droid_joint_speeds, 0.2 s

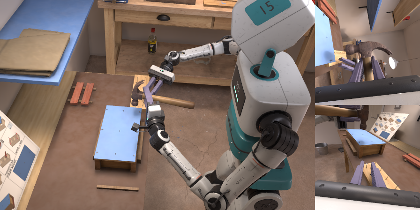R joints 1 67 -17 97 -44 45 -85, 486 -266 909, 48 80 -35, 86 -52 0, 24. L joints 27 13 -39 98 97 -35 29, 487 -137 1043, 25 -96 9, -3 9 100, 24. Torso joints 369. Base. Camera 469 995 1974, -2 -75 -66, -100 -2 6

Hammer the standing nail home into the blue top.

[0.00, 0.00, 0.00, 0.01, 0.00, -0.01, 0.00, 0.81, 0.19, 0.19, -0.20, 0.15, -0.46, 0.03, 0.65, 1.00, 0.000, 0.000, 0.000, 0.00]
